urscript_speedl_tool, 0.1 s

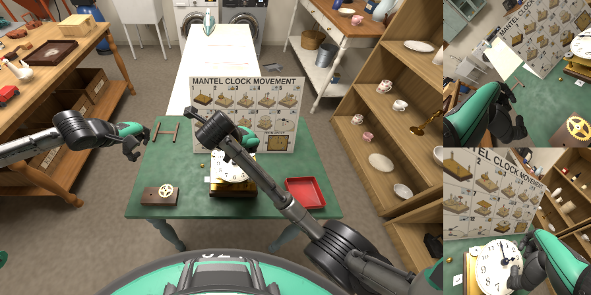R 47 457 340, 0 100 1, 68 0 73, 21, tips 16 21 107, 17 69 107, 6 43 74, -10 40 65, -22 39 59. L -248 460 351, -1 100 1, -26 1 -97, 17, tips 18 -25 106, 17 -69 107, 6 -43 74, -10 -40 66, -22 -39 60. Base. Head 0 52. Camera 1488, 0 78 62, 100 0 0

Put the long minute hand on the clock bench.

speedl(in_tool([0.000, 0.000, 0.000, 0.00, 0.00, 0.00]), a=5) # right
rq_move(207) # right
set_thumb([0.008, 0.013, 0.008]) # right
set_index([0.000, 0.000, 0.000]) # right
set_middle([0.000, 0.000, 0.000]) # right
set_ring([0.000, 0.000, 0.000]) # right
set_little([0.000, 0.000, 0.000]) # right
speedl(in_tool([-0.001, 0.004, -0.002, -0.04, 0.03, -0.09]), a=5) # left
rq_move(209) # left
set_thumb([0.000, 0.000, 0.000]) # left
set_index([0.000, 0.000, 0.000]) # left
set_middle([0.000, 0.000, 0.000]) # left
set_ring([0.000, 0.000, 0.000]) # left
set_little([0.000, 0.000, 0.000]) # left
set_base([0.000, 0.000, 0.00])
set_head([0.00, 0.00])
